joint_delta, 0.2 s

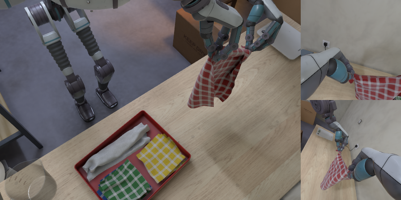R joints 154 13 -112 81 116 -47 -1, 791 172 1255, 17 -9 -98, 48 88 0, 0, tips 21 54 153, 31 66 156, 3 61 155. L joints 136 76 -103 107 83 -37 76, 793 355 1164, 29 -68 -68, -92 -39 -1, 0, tips 19 -52 152, 28 -63 154, 6 -66 155. Torso joints 430. Base. Camera 1067 -233 1790, -41 29 -87, 58 81 0

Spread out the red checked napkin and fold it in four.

R497502523512452495478500t505534484i497473488m503488494 L495505479482595555407500t506469485i501520490m501511494
